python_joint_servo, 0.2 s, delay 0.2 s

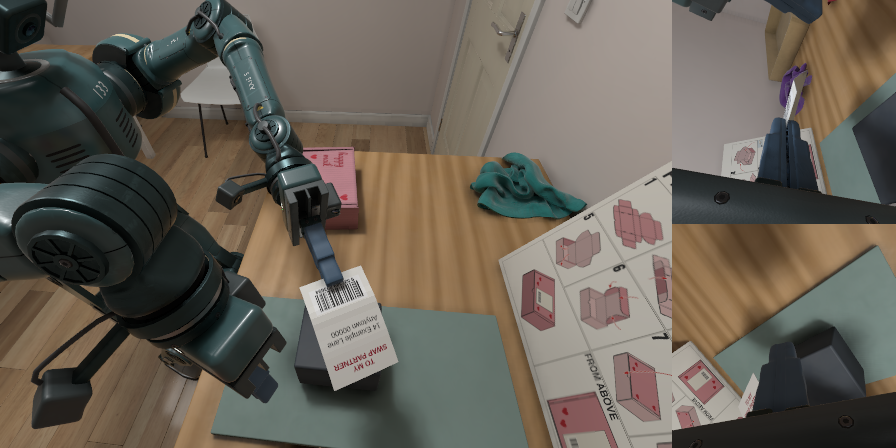R joints 122 30 -117 56 -73 81 -57, 641 -292 209, 32 -7 -94, -93 18 -33, 0. L joints 116 -3 -126 61 22 -1 21, 668 -166 229, 64 -72 -26, -17 19 -97, 0. Torso joints 308. Base. Camera 744 -352 539, -23 63 -74, 94 33 -2
right.servo_j([2.122, 0.525, -2.048, 0.981, -1.269, 1.410, -1.002])
right.gripper.move(0.000)
left.servo_j([2.030, -0.052, -2.200, 1.067, 0.378, -0.021, 0.371])
left.gripper.move(0.000)
torso.move(0.308)
base.move(0.000, 0.000, 0.000)

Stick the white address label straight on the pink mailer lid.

left.servo_j([1.928, -0.036, -1.951, 1.175, 0.682, -0.450, -0.086])
